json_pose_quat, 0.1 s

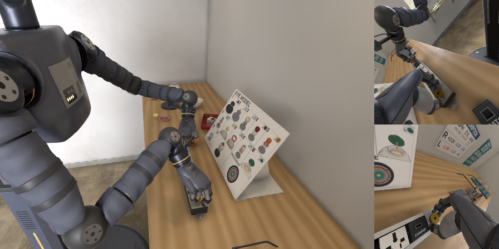R 480 -108 61, 0 0 -100, 71 -70 0, 21, tips 15 28 124, 24 64 125, 6 63 125, -10 43 56, -22 42 51. L 443 174 62, 0 0 -100, 20 98 0, 20, tips 15 -29 124, 24 -65 125, 6 -63 125, -10 -43 56, -22 -42 51. Base. Camera 416 -594 610, 5 87 -49, 100 -6 -1
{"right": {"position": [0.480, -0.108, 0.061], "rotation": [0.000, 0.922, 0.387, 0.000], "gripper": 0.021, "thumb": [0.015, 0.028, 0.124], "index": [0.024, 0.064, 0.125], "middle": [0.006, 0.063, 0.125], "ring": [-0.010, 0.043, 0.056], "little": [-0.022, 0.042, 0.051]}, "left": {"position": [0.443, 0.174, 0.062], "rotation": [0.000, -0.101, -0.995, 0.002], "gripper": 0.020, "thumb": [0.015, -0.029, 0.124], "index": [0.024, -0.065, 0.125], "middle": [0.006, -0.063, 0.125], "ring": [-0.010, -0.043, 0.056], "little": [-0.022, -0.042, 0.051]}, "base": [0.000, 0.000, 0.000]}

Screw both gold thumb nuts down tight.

{"right": {"position": [0.482, -0.108, 0.061], "rotation": [0.000, 0.862, 0.508, 0.000], "gripper": 0.023, "thumb": [0.015, 0.026, 0.124], "index": [0.024, 0.066, 0.125], "middle": [0.006, 0.065, 0.125], "little": [-0.021, 0.042, 0.051]}, "left": {"position": [0.442, 0.175, 0.060], "rotation": [0.001, 0.030, -1.000, -0.002], "gripper": 0.023, "thumb": [0.015, -0.027, 0.124], "index": [0.024, -0.066, 0.125], "middle": [0.007, -0.065, 0.125], "ring": [-0.010, -0.044, 0.056], "little": [-0.022, -0.042, 0.050]}}
